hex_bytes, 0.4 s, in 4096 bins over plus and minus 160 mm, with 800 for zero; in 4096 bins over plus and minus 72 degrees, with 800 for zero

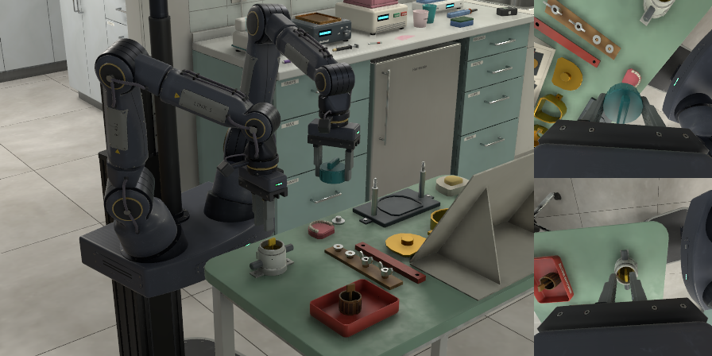R -18 758 1513, 1 100 0, -60 1 80, 23. L 142 723 1693, 0 100 -1, -91 0 41, 61. Camera 1742, -1 40 92, 100 1 0

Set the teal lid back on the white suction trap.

C7C70A705800800800CB1C329508EA8087F88ED90D
